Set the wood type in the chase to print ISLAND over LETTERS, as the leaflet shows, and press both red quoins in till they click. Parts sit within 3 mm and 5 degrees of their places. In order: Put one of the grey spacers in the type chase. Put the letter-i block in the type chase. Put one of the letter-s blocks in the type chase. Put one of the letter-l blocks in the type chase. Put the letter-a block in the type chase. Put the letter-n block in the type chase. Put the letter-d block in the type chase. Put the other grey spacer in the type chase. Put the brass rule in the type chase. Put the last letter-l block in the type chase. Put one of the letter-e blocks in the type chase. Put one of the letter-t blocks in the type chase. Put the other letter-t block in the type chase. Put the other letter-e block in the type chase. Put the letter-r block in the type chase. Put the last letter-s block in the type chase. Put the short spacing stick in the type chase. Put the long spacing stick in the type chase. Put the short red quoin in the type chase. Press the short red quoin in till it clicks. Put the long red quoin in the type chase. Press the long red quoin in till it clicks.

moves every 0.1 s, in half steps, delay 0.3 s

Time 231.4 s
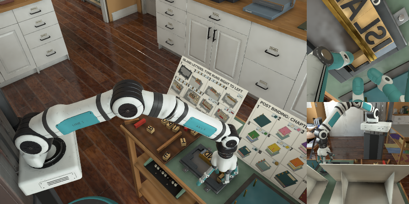C543 R559746402503600496565495424031t500476647i609465633m514519646r486520646l390464632e470630399

R412488548503490503500i502499497
R396490556503488503500i503499497
R388494559501486502500
R387496562502486504500
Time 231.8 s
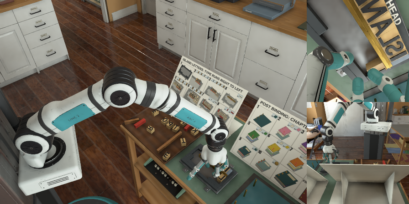C543 R549743407503600497569495427032t500476647i610464632m514519646r486520646l388464630e466620402

R387500562502486504500
R392502557503488503500i503499497
R407506551503490503500
R424508541502490504500
